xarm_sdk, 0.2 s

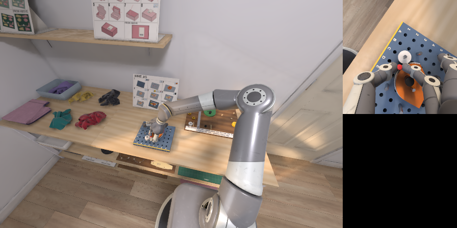R 422 407 61, -13 41 -90, 88 47 8, 8, tips 0 -17 175, 30 95 176, 0 14 178, -30 95 176. Base. Camera 18 174 758, 67 15 -72, 21 -98 0
arm.set_servo_cartesian([421.7, 407.0, 61.4, 174.6, -24.9, 120.6])
arm.set_gripper_position(45)
arm.move_thumb(0.0, -17.3, 175.4)
arm.move_index(30.3, 94.8, 175.7)
arm.move_middle(0.0, 14.0, 178.0)
arm.move_ring(-30.3, 95.1, 175.9)
base.move(0.0, 0.0, 0.0)

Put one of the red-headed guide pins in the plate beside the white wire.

arm.set_servo_cartesian([421.7, 407.0, 61.6, 174.6, -24.9, 120.6])
arm.set_gripper_position(60)
arm.move_thumb(0.0, -19.4, 174.9)
arm.move_index(30.3, 94.4, 175.8)
arm.move_middle(0.0, 15.5, 177.4)
arm.move_ring(-30.3, 95.0, 175.9)
